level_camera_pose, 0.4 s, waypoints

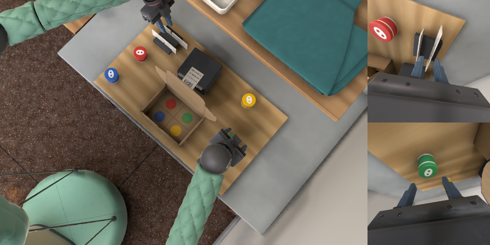R 171 1229 187, 39 83 40, -67 -4 75, 66. L -66 1222 594, 25 93 -27, 64 5 77, 26. Base. Camera 1314, 0 98 20, 100 0 0
R543807297539583540433496575066 L483806399525593473564505577026 B500500500

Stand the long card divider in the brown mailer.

R538807292524593526426500567066 L485806400525594477567500575026
